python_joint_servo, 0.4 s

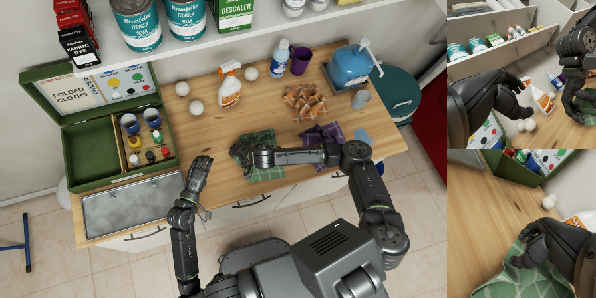R joints 65 25 -89 98 36 -59 55, 516 20 919, 1 0 -100, 87 50 1, 38, tips 12 14 104, 18 64 105, 3 65 105, -11 65 102, -23 67 92. L joints -8 21 5 129 -107 38 139, 473 150 1071, 64 -51 -58, -45 35 -82, 38, tips 13 -14 104, 18 -65 105, 3 -65 105, -11 -65 102, -24 -66 92. Torso joints 802. Base. Camera 141 207 2077, 35 -12 -93, -29 -96 1
right.servo_j([1.132, 0.429, -1.556, 1.715, 0.624, -1.034, 0.957])
right.gripper.move(0.038)
right.move_thumb(0.012, 0.014, 0.104)
right.move_index(0.018, 0.064, 0.105)
right.move_middle(0.003, 0.065, 0.105)
right.move_ring(-0.011, 0.065, 0.102)
right.move_little(-0.023, 0.067, 0.092)
left.servo_j([-0.145, 0.365, 0.079, 2.250, -1.869, 0.657, 2.432])
left.gripper.move(0.038)
left.move_thumb(0.013, -0.014, 0.104)
left.move_index(0.018, -0.065, 0.105)
left.move_middle(0.003, -0.065, 0.105)
left.move_ring(-0.011, -0.065, 0.102)
left.move_little(-0.024, -0.066, 0.092)
torso.move(0.802)
base.move(0.000, 0.000, 0.000)

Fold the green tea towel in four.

right.servo_j([1.123, 0.426, -1.559, 1.703, 0.616, -1.023, 0.954])
right.move_index(0.018, 0.065, 0.106)
left.gripper.move(0.039)
left.move_index(0.017, -0.066, 0.105)
left.move_ring(-0.011, -0.064, 0.102)
left.move_little(-0.023, -0.066, 0.092)
